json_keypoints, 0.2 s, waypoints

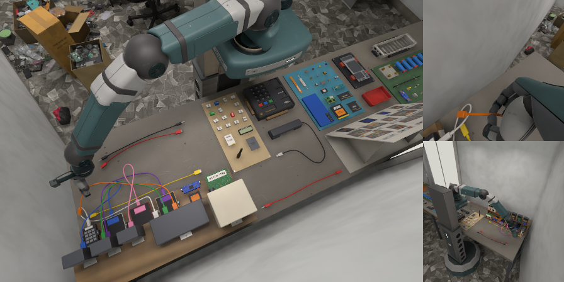R 241 -707 867, 65 -17 -74, -73 -43 -54, 0, tips 17 37 106, 20 50 108, 7 45 63. Base. Camera 520 -355 1690, -33 18 -93, 40 92 3
{"arm": {"points": [163.6, -687.2, 956.6, 248.7, -703.0, 872.9, 234.1, -711.5, 862.1], "thumb": [17.4, 36.5, 105.7], "index": [19.6, 49.9, 107.6], "middle": [6.6, 44.7, 63.2]}, "base": [0.0, 0.0, 0.000]}

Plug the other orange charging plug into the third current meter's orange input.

{"arm": {"points": [125.2, -654.8, 964.1, 209.7, -677.0, 881.3, 194.2, -682.8, 869.5], "thumb": [18.1, 45.4, 101.5], "index": [20.9, 41.0, 101.3], "middle": [6.6, 44.6, 63.2]}, "base": [0.1, 0.0, 0.000]}
